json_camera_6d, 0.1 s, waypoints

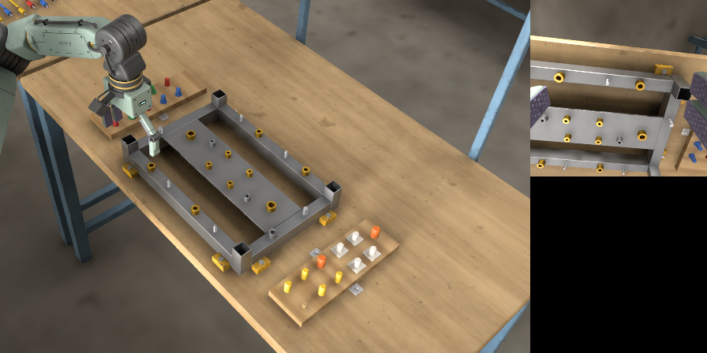R -273 -81 1310, -6 68 73, -74 -52 42, 120. Base. Camera 1146, 6 -68 -73
{"arm": {"position": [-0.273, -0.081, 1.310], "rotation": [-0.668, 0.517, -0.535, -0.742, -0.522, 0.421], "gripper": 0.120}, "base": [0.000, 0.000, 0.000]}

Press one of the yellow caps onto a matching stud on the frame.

{"arm": {"position": [-0.272, -0.080, 1.311], "rotation": [-0.668, 0.516, -0.537, -0.742, -0.523, 0.420], "gripper": 0.120}, "base": [0.028, -0.037, 0.000]}
